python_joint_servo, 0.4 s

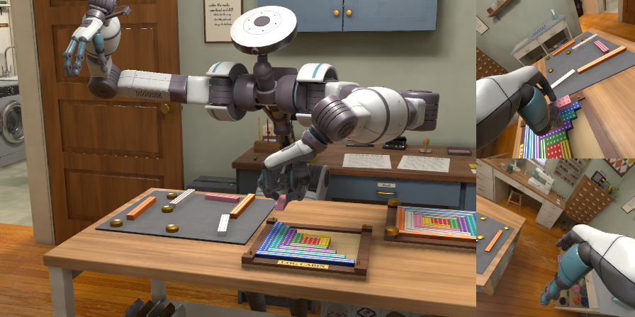R joints 130 70 -51 110 -96 102 -144, 632 -406 1260, 0 0 -100, 100 0 0, 119, tips 21 -14 152, 30 130 154, 6 130 155. L joints 125 57 -87 76 124 -73 -59, 814 357 962, -2 -5 -100, -27 96 -5, 6, tips 24 -39 133, 27 -75 136, 9 -56 79. Torso joints 335. Base. Camera 2043 884 1383, -86 -45 -23, -46 89 -1
right.servo_j([2.277, 1.223, -0.897, 1.917, -1.674, 1.787, -2.516])
right.gripper.move(0.119)
right.move_thumb(0.021, -0.014, 0.152)
right.move_index(0.030, 0.130, 0.154)
right.move_middle(0.006, 0.130, 0.155)
left.servo_j([2.174, 0.998, -1.512, 1.328, 2.159, -1.281, -1.027])
left.gripper.move(0.006)
left.move_thumb(0.024, -0.039, 0.133)
left.move_index(0.027, -0.075, 0.136)
left.move_middle(0.009, -0.056, 0.079)
torso.move(0.335)
base.move(0.000, 0.000, 0.000)

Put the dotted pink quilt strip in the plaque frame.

right.servo_j([2.288, 1.217, -0.893, 1.911, -1.672, 1.799, -2.517])
left.servo_j([2.183, 0.981, -1.531, 1.074, 2.206, -1.422, -1.228])
left.gripper.move(0.000)
left.move_thumb(0.025, -0.048, 0.130)
left.move_index(0.029, -0.067, 0.132)
torso.move(0.328)
